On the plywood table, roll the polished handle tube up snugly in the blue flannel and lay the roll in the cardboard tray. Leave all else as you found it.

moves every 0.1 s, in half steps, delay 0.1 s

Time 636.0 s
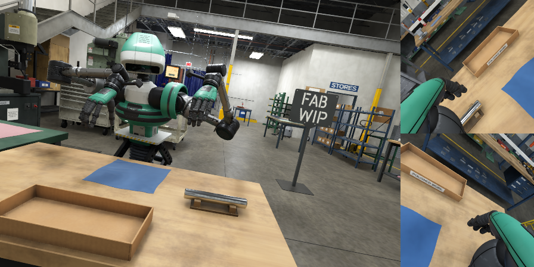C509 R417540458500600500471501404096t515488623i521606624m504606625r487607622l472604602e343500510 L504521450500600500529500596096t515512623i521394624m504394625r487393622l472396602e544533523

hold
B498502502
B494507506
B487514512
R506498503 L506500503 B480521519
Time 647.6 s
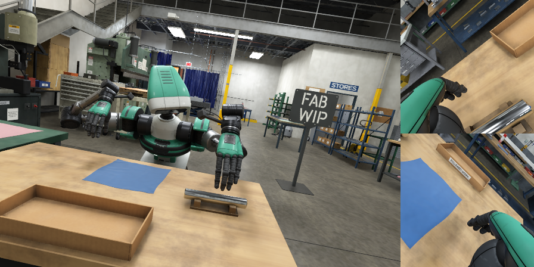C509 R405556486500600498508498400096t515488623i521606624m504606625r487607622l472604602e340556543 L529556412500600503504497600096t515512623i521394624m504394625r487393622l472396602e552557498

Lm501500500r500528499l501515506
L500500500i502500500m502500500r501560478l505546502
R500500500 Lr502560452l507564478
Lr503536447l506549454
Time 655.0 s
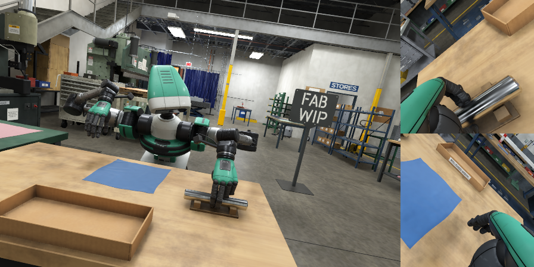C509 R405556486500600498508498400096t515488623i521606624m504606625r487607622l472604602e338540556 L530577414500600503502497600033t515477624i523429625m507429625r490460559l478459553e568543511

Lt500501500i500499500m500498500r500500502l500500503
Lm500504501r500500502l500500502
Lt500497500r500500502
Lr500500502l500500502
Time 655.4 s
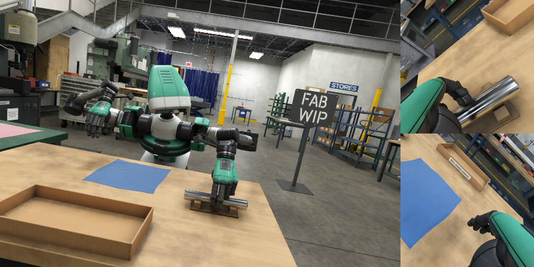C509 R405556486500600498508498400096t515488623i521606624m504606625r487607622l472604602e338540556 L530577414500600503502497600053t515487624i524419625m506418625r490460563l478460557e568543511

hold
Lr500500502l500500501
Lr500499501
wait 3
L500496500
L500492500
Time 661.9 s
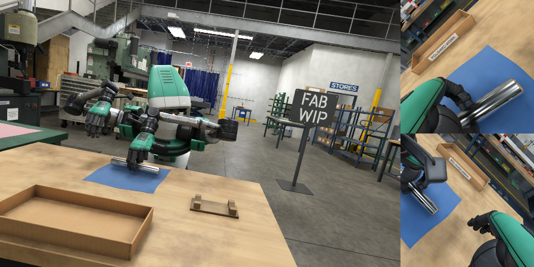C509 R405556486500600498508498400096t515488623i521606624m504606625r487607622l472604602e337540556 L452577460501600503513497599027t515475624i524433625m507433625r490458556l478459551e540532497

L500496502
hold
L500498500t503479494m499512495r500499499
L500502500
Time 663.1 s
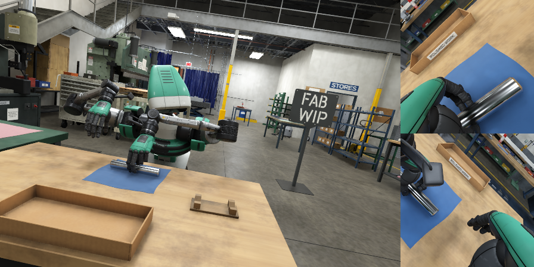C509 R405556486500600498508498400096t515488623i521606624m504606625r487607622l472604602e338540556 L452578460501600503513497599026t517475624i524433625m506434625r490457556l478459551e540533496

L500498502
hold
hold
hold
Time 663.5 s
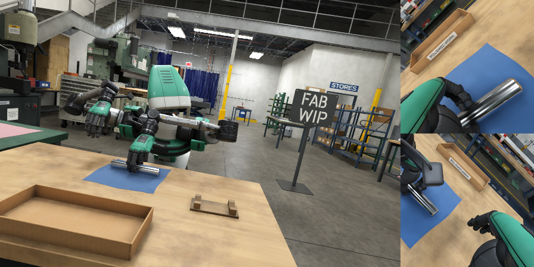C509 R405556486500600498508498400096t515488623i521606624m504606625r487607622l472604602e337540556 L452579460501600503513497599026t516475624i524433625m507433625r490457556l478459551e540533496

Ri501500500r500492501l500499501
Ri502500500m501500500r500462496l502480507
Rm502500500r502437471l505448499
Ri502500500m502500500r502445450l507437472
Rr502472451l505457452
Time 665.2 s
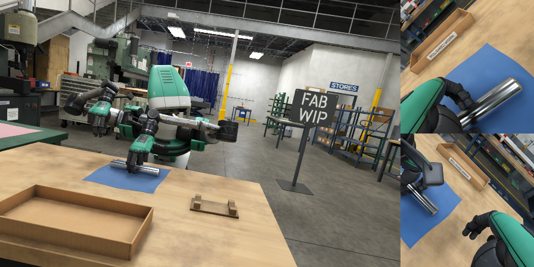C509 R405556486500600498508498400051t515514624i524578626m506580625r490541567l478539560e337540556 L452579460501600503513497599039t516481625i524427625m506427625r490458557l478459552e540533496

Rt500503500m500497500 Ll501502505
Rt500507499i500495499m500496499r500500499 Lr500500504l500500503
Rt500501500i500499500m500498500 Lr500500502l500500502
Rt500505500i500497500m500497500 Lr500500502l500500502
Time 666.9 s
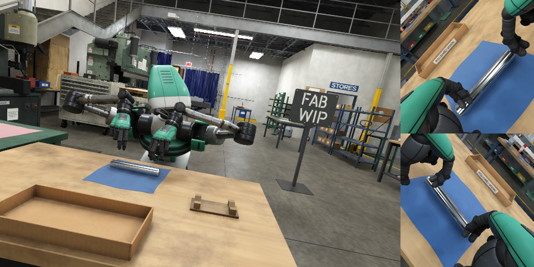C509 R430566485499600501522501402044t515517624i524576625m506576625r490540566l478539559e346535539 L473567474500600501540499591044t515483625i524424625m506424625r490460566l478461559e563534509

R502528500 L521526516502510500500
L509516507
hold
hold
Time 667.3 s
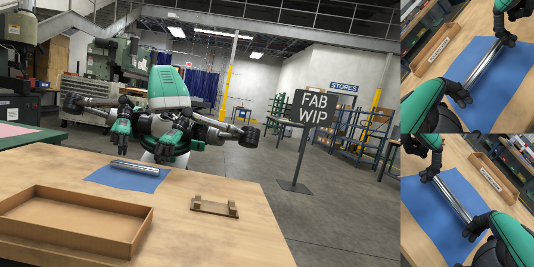C509 R431571485500600501522501402044t515517624i524576625m506576625r490540566l478539559e346537538 L477571477500600501546499589044t515483625i524424625m506424625r490460566l478461559e570539514

hold
R500504502 L498504500
R500520502 L497520506500494500500
R500538502502498500500 L495538510500490500500
R500548500 L495548510
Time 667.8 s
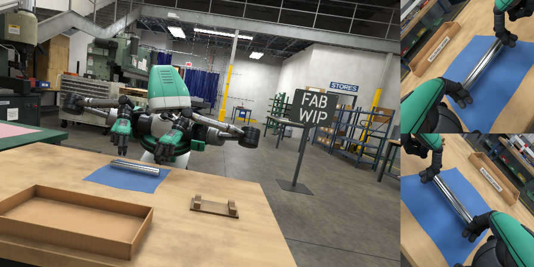C509 R431572485500600501522501402044t515517624i524576625m506576625r490540566l478539559e346537538 L477572477500600501545499589044t515483625i524424625m506424625r490460566l478461559e570539514

R500548500 L496546504498496500500
R500538500 L500538502
R500528502 L500528502
R500520502500500500500 L502526502i499499500
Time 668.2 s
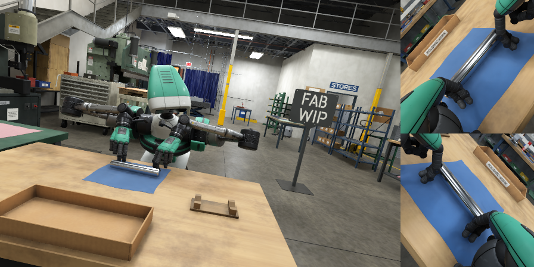C509 R431581485500600501523501403044t515517624i524576625m506576625r490540566l478539559e345541538 L476580478500600500541500591043t515483624i524425625m506424625r490460566l478461559e570542514

R500520500 L502524500
Rm501501501 L502522498
L502520498
Rt501499501i500500501
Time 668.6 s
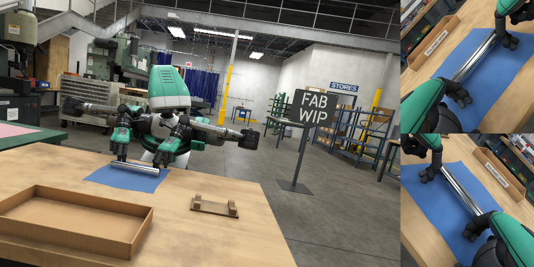C509 R431581485500600500523500403043t515518624i524576625m506576625r490540566l478539559e344541538 L476580478500600500541500591043t515482624i524424625m506424625r490460566l478461559e570542514

Li500500501
Lt501502501
Rm500502501
hold
Rt500504500i500495500m500496500 Lt500496500i500505500m500505500
R498518500m500495500 L500518500
Ri500494500 Li500506500
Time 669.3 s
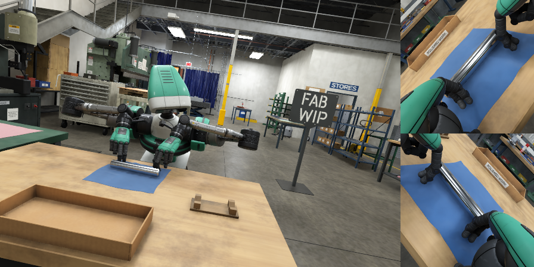C509 R431581485501600500523500403042t515518624i524575626m507574625r490540566l478539559e344541538 L476580478499600500541501591041t515482624i524425626m506426625r490460566l478461559e570542514

Rt500505500i500494500m500495500 Lt500495500i500506500m500505500
Ri500494500m500495500 L502518498i500506500m500505500
Ri500494500m500495500 Li500506500m500505500
Rt501505500i500494500m500495500 Lt501494500i500506500m500505500
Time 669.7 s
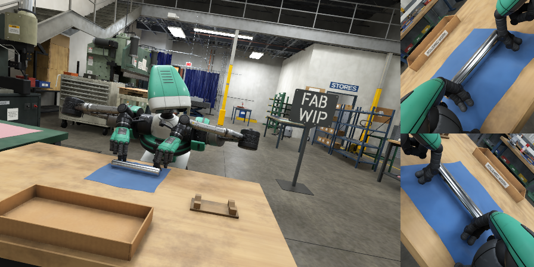C509 R431581486501600500523500403036t514519624i524570626m507568625r490540566l478539559e344542538 L476580479499600500541501591035t514481625i524429626m506431625r490460566l478461559e570542513

Rt501506500i500494500m500495500 Li499502500m500505500
Ri499499500m500495500 Lt501493500m500505500
Rt501507500m500495500 Lt501492499m500505500
Rt501507499m500495500 Lm500505500
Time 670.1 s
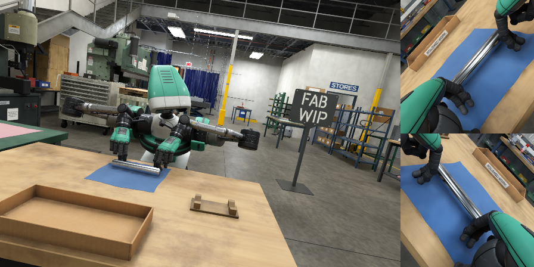C509 R431581486501600500523500403030t514520625i524568626m507562625r490540566l478539559e344541538 L476580479499600500542500591031t514480625i524430626m506437625r490460566l478461559e570542514

Rt501507500m500495500 L502518496t501492499m500505500
Rt501508500m500495500 Lm500505500
R498518496m500495500 Lt500495500m500505500
Rt501508500m500495500 L502520496504500498500t500495500m500505500
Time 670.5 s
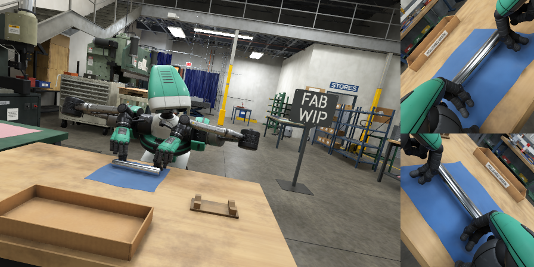C509 R431581486501600501523500403025t514522625i524569626m507557625r490540566l478539559e344541538 L476580479499600500542501591023t515475624i524431626m506443625r490460566l478461559e570542514

Rt501509499m500495500 Lt500494500m500505500
Rt501510499m500495500 Lt501493500m500505500
Rt501511499m500494500 Lt501492500m500505500
Rm500495500 L502520496t501491500m500506500
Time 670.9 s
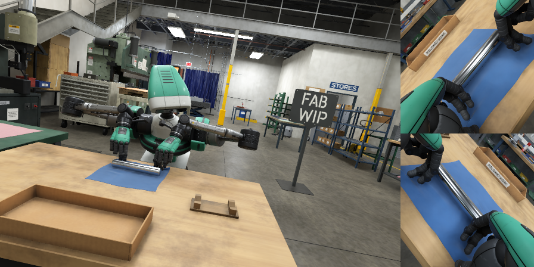C509 R431581486501600501523501403022t514524626i524569626m507551626r490540566l478539559e344541538 L476580479500600500542500591019t514474625i524432626m507448626r490460566l478461559e570542513

Rt501511499 Lt501490499m500500499
Rt501512499 L502520496t501489499
L501518494t501488499m500497500
Rt501513499
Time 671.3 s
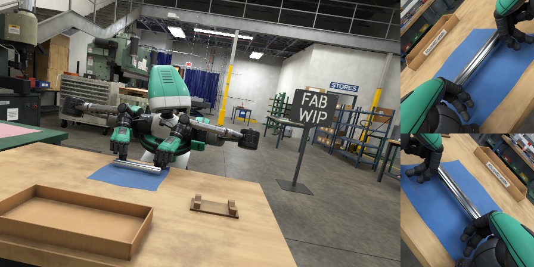C509 R431580486500600502523501403016t514527626i523568626m507547626r490540566l478539559e345541538 L476580479500600501542499591016t515472626i523431626m507449625r490460566l478461559e570542513

Rt501514498 Lt500487498
Rt501514498 L499520492t500486498
Rt501515498 Lt500485498
R499518492t501515498 Lt501486498
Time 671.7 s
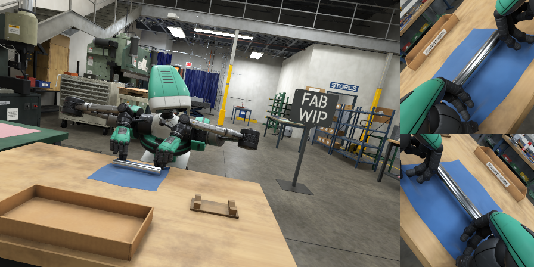C509 R431580486500600502523502403012t514530627i523568626m507547626r490540566l478539559e345541538 L476580479500600502542499591013t514468627i523432626m507448626r490460566l478461559e570542513

Rt501515498 Lt501485498
R499520490t501515498 L501520490t501487496i500503499m500502499
Rt501512496i500497499m499498498 Lt502483495i500505499m499505498r500499499l501500499
Rt501518495i500492499m499496498r500500498l500501498 Lt502479493i500509498m499508497r500500497l501500497
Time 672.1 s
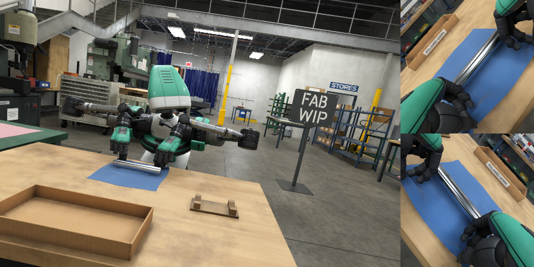C509 R431580486500600501523501403007t514535627i523568626m507547626r490540566l478539559e345541538 L476580479500600501542499591007t514463627i523433625m507449625r490460566l478461559e570542513

Rt502522493i500491498m499494496r500500497l501500497
Rt502520494m499494497l501501497 Lr500500497
Rr500500497l501501498 Lr500500497l500500498
Rr500500497l501501498 Ll501500498
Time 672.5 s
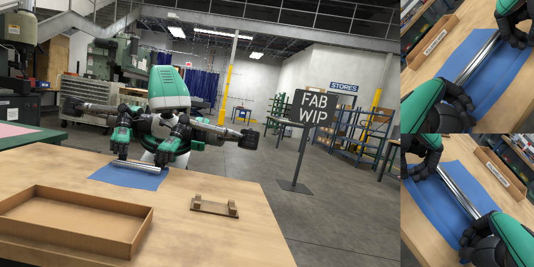C509 R431581486500600501523501403000t516546624i523559624m506545625r490540563l479540557e345541538 L476580479500600501542499591000t515460626i523441624m506450625r490460563l479461556e570542513

Rl500500498 Lr500500497l500499498
Rr500500497l500500498 Lr500500497l500499498
Rl500500498 Lm499507497l500500498
R500514496r500501497l500501498 L500516496r500499497l500499498
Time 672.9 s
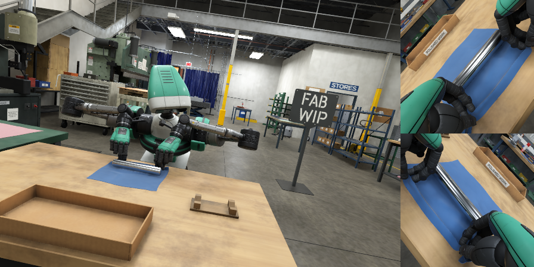C509 R431581486500600501523501403000t517547624i523559624m505545624r490540560l479540554e344541538 L476580479500600501542499591000t515459626i523441624m506450625r490460559l479460554e570542513

R500510496l500501498 L502510496l500499498
R498500496r500501498l500501498 L502500496
R497480492r500501498 L501482490500500500500r500499499l500499499
R499460486498500500500 L499460484498500500500
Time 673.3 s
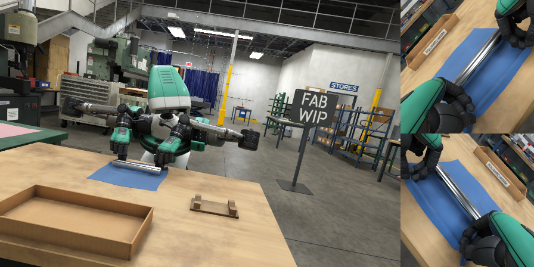C509 R431581486500600501523501403000t517550623i524559624m505544624r490541557l478541552e344541538 L476580479500600502542498591000t517455625i523441624m506449626r490459557l478459551e570542513

R498450472496500500500r500501499 L497452470496500500500r500498499
R494458456496500500500i499498500r500501499 L496458454494500502500
R493474440496500500500t499507497 L495476440
R492486434494500499500 L494488434496500502500r499499500e487498487
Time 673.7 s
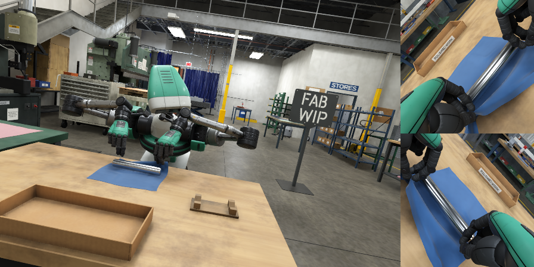C509 R430572479500600499523499403000t517550623i523560624m505544624r490542556l478541551e346539537 L476571471499600499542501591000t518454624i524440624m506449626r490457556l478458551e568540512

R492496432494500499500t499505496m500501498 L494498432494500502500e487500487
R492502432494500499500t499505497 L494502432494500502500e487500487
R492512432494500499500t499502499i500499500m501502500r499501499l500501499 L494510432494500502500
R490516435t498498501i500501500m501503502r499500501l501500500e511502485 L494514434494500502500
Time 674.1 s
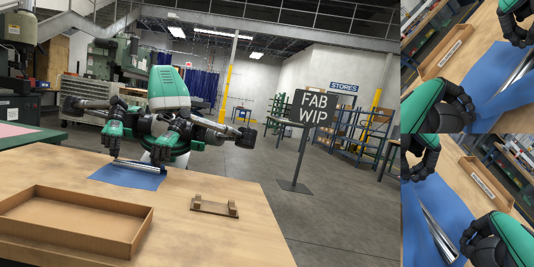C509 R428571465501600496523496403000t517550622i523560625m505546623r490543556l478541551e348539533 L474570458498600496542504591000t518454624i524440624m506449626r490457556l478458551e565540509

R491518443496500498500r500499502l501499502e509504487 L497518444
R494514456t498498500i500501500m500502501r500499504l501499503 L498516456496500502500
R498514476496502500500r500499503l500499503 L500512474
R499504490
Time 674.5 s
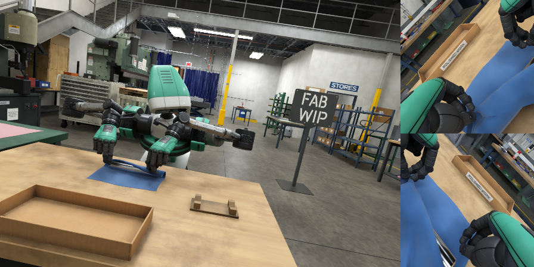C509 R427574455501600494523494403000t518549623i523562625m506546624r490542558l479541553e350540530 L474573447497600494542507591000t518454624i524440624m506449626r490457556l478458551e562541506

R500500500498500500500r500500501
Rr500500501l501500501
hold
hold
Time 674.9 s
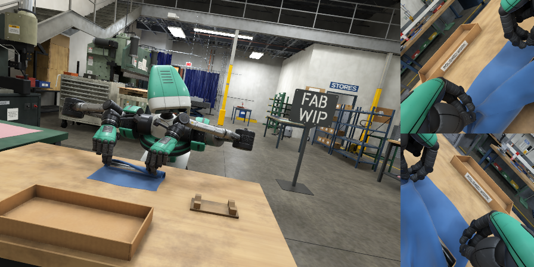C509 R427574454501600492523492403000t518549622i523562625m506546623r490542560l478540554e350541529 L474573447497600493542508591000t518454624i524440624m506449626r490457556l478458551e562542506

R500502500
L500502500
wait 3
R500478502t498498500m500503501
R503456508502502500500t498491501i500503500m500509502r500499501l500499501
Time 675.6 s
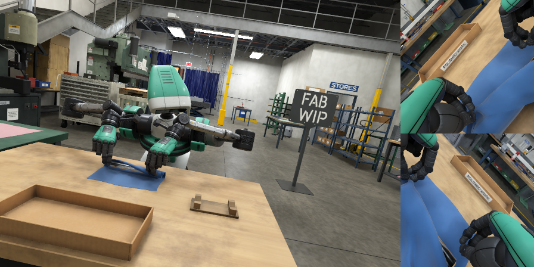C509 R427574454501600492523492403000t518549622i523562625m506546623r490542560l479540555e350541529 L474574446497600493542508591000t518454624i524440624m506449626r490457556l478458551e562542506

R510448525504512500500t498478503i500510501m500518503r500498503l500500502
R520462544508524499500t498471502i500513500m500528503r500498504l500500503
R527476562512532499500t498475501i500511500m501522500
R530488570516534501500r500500502
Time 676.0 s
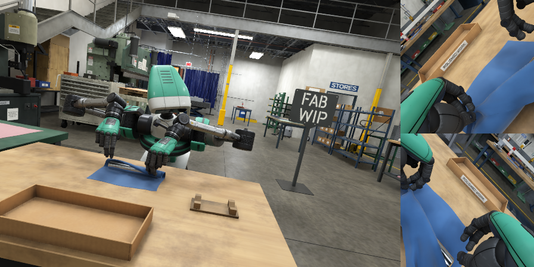C509 R429566458501600495515495401020t516531625i523570626m506563626r490540563l478540557e352537529 L474574446497600493542508591000t518454624i524440624m506449626r490457556l478458551e562542506

R532494572516536501500r500500502l500500501
R530500572516536501500t500498500m500502500e529464486
R527512564514534499500r500501501l500499501
R522528552512528501500
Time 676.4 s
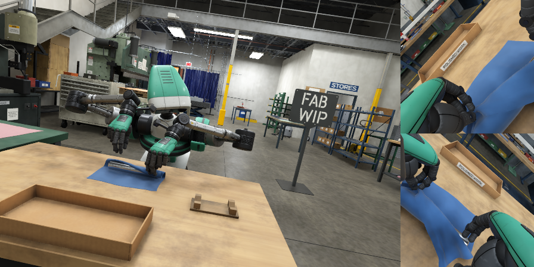C509 R435565473501600505491505401044t515517624i523576625m507576625r490539566l478540558e357531525 L474574446497600493542508591000t518454624i524440624m506449626r490457556l478458551e562542506

R515546533508516501500
R505552514l501500501
R500536504 L498500500
R500514502
